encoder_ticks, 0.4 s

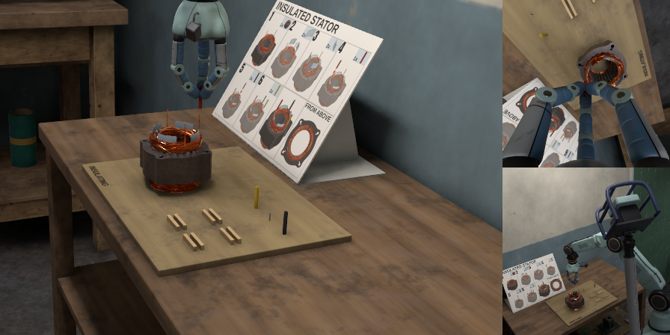R joints -33 33 75 -6 65 -97, 482 315 990, 1 -1 -100, -68 73 -1, 1, tips 0 -10 146, 6 3 146, -8 4 146. Torso joints 252. Base. Camera 269 -906 1349, 23 90 -37, 97 -22 5
1670,2425,2897,1980,2784,940,1,0,-10,146,6,3,146,-8,4,146,252,0,0,2048

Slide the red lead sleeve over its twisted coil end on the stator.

1591,2440,2899,1972,2776,1023,0,0,-4,143,0,0,142,-1,-1,142,252,0,0,2048
